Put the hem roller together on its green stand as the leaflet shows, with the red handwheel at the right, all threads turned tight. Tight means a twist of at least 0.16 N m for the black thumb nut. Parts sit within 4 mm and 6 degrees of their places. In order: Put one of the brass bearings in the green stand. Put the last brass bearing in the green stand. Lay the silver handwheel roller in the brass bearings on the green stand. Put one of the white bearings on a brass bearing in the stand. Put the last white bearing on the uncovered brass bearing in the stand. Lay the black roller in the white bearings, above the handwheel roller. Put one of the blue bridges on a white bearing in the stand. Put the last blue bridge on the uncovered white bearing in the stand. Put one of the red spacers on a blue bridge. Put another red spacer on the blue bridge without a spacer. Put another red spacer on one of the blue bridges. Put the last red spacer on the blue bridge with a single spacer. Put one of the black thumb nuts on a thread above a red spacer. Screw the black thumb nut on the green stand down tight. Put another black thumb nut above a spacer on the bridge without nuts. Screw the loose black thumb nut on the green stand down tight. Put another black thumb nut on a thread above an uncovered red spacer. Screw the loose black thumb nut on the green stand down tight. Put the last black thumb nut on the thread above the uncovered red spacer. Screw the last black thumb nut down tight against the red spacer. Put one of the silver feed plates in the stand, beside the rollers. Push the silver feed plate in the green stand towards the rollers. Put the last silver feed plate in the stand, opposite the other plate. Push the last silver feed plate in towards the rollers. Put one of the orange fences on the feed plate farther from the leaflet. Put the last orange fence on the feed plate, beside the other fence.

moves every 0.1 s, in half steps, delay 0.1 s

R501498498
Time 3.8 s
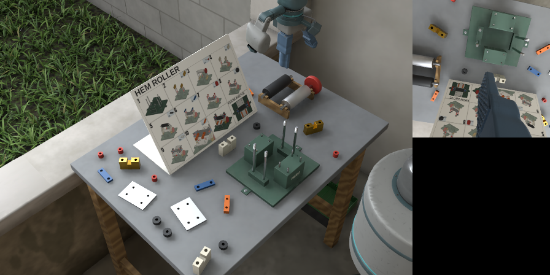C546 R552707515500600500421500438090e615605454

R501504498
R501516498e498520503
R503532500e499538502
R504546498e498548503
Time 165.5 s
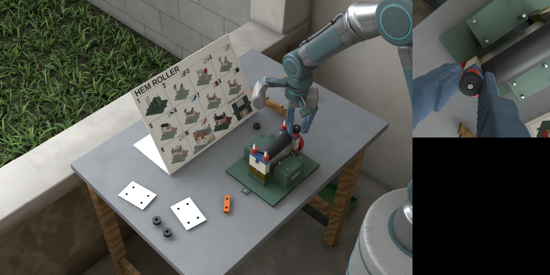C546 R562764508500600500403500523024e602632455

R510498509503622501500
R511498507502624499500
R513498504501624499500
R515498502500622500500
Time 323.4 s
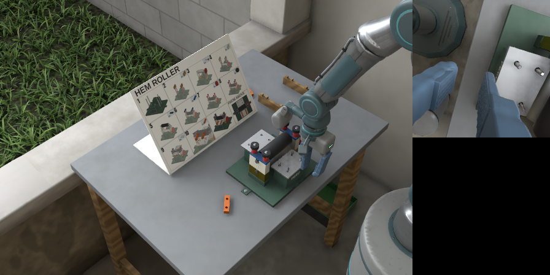C546 R569772478500600500431500572030e604627443

R496448499503458503493
R483430494503432506500
R470430491502414506500
R452436489501404506500
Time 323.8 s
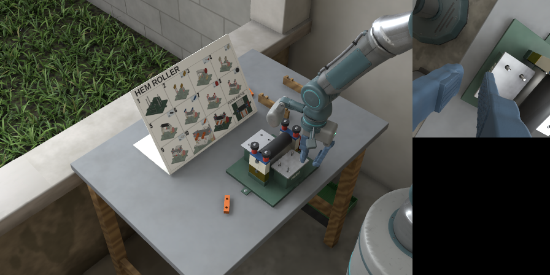C546 R567762477497600501410496543023e610623436

R439446487501402508500
R428458483498402509500
R424470481496402508500
R420482479495402507500
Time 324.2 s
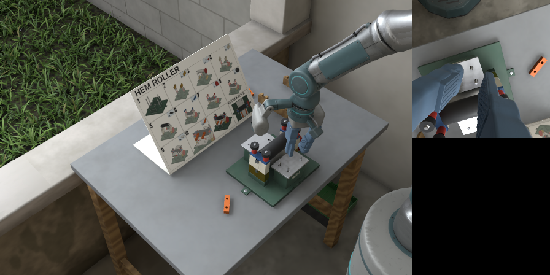C546 R553752474492600498404491474023e612622431

R419490478495402509500
R421500478493402508500
R423508477492402506500
R425520479491402505500
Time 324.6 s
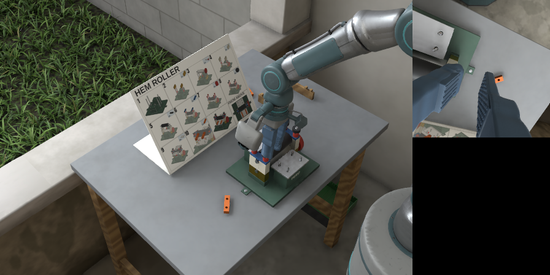C546 R537750469493599488445486418023e603625435

R429530481490402503500
R436544483490402502500
R444552483490402500500
R456562488490402500500
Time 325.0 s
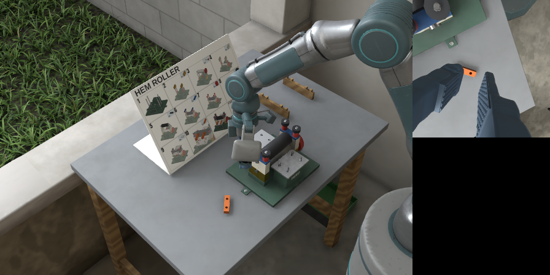C546 R522758466504598480512479403023e586634441

R467568490492402499500
R477574493493402497500
R484576495493404496500
R492574501495408496500
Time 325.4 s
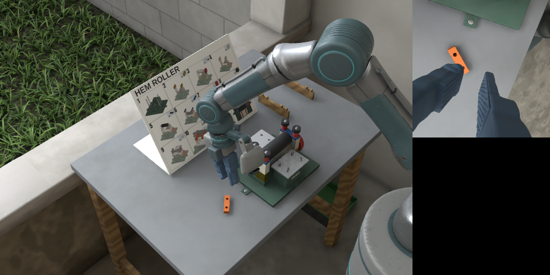C546 R515773464520596482572473436023e569647445

R497568503499416496500
R501554502500432496500
R503540501501448497500
R502520501500472500500
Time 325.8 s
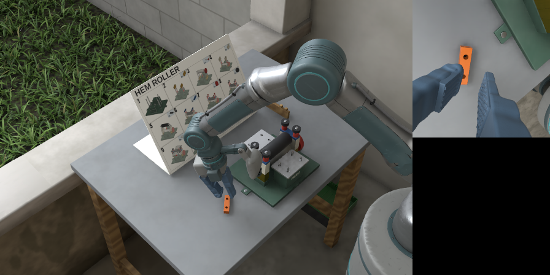C546 R513786464531595495594469484023e558658444

R502504500500490500500
hold
hold
R504518499
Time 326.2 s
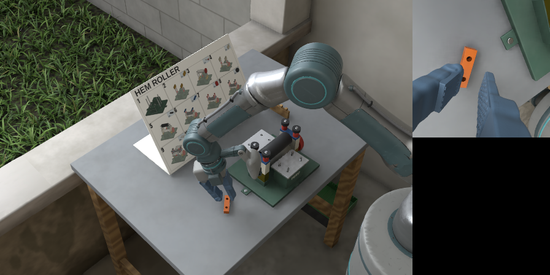C546 R513788464532595497595468493023e556660443

R504538501
R504542501
R500532500
R500524500
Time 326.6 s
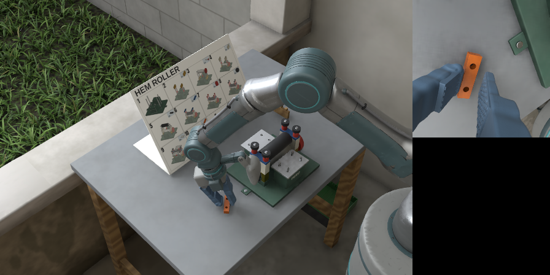C546 R514795464532595497594468492023e553663444

R502518500
R502510500
hold
hold
R504504499500500500478
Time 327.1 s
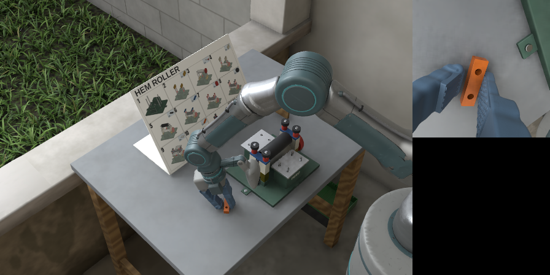C546 R513799464531595497595469492022e552666444

hold
hold
R504500499
hold
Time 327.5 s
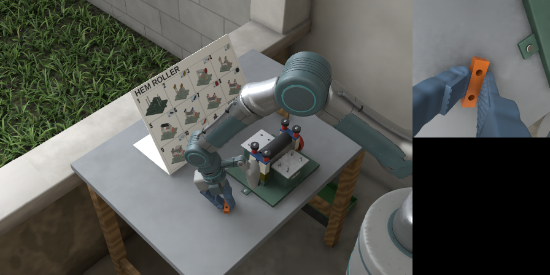C546 R513799464531595497595469492014e552666444

hold
R508476497500516500500
R511450493500536500500
R522432486500560500500
R534430481500576498500
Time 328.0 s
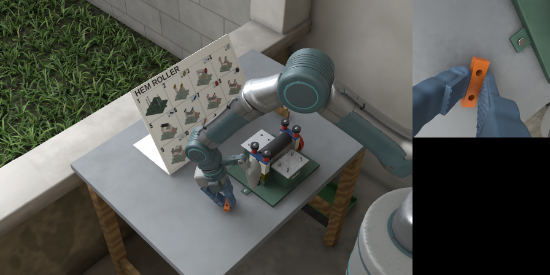C546 R514795464530595494593469481014e554663445

R540430480497586499500
R542430481496588498500
R544430485496588498500
R545432489496588499500
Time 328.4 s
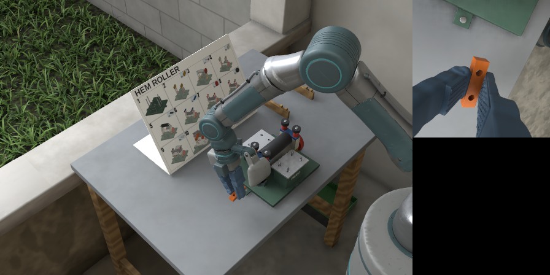C546 R521781460523595478567468432014e566651446

R545432493497588501500
R545434498498586499500
R544434505498586500500
R545434510498586500500
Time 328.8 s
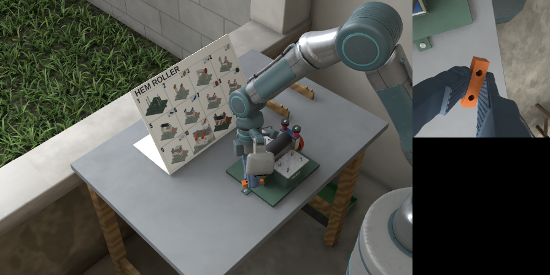C546 R530767459504594467513467407014e583637445

R545436519498586500500
R547440526498586500500
R547446535498578501500
R549454545500564500500
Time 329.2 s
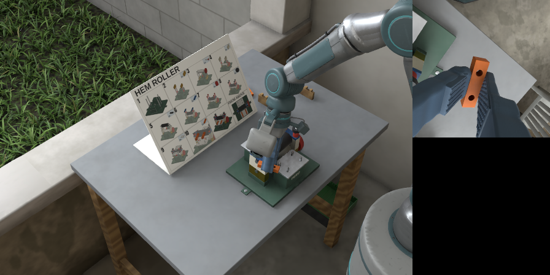C546 R539754462483594469455465418014e602627440

R548480562500538500500
R547512572
R534556564
R520588544
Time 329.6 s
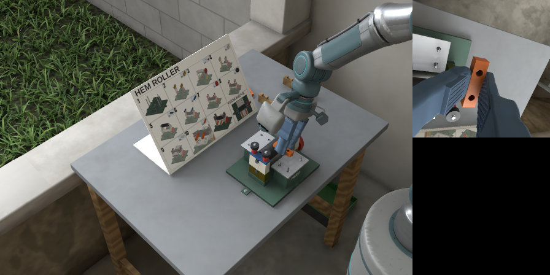C546 R549750474473593475433464436014e610624439

R510588522
R505568507
R504536498
hold
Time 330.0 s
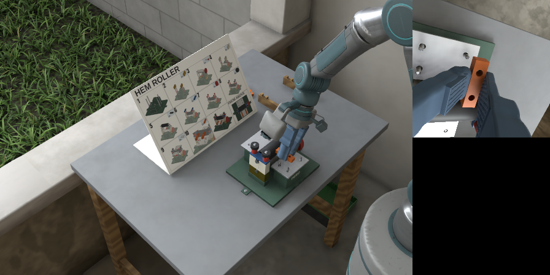C546 R551767481474593475433464435014e603630452

R501498498
hold
hold
hold
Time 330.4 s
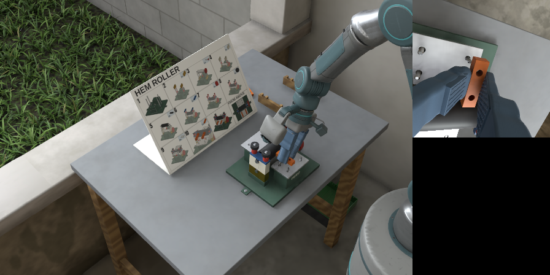C546 R552768481474593475433464435014e602631453

R501514498501500498500
R500530500
R500528500
R500516500
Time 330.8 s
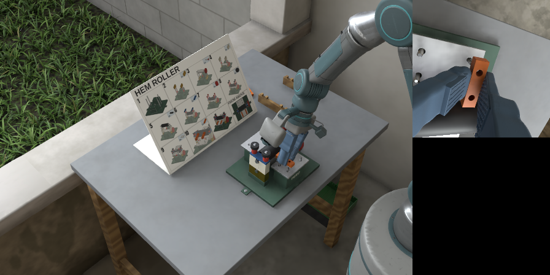C546 R552772481475594476433465435014e601633455

R503510497
R503510497
R501508498
R500506500
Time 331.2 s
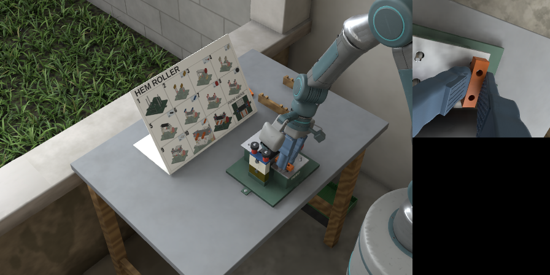C546 R552775481475594476433465435014e599634457

hold
hold
hold
R503500497
R501504498
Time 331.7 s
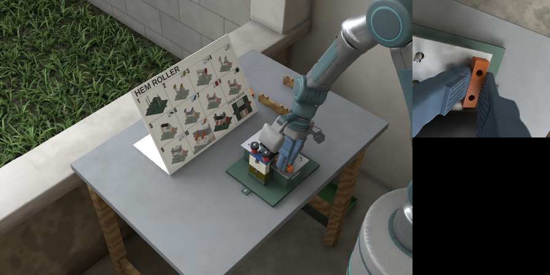C546 R551776481475594476433465435014e598635458

R501506498
R501504498500500500510
R501502498500500500506
R500498497
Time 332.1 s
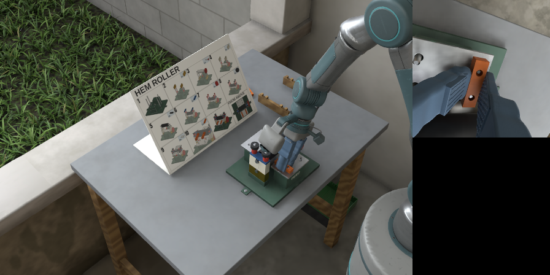C546 R551777481475594476433465435014e598635459

hold
hold
hold
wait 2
R501464498
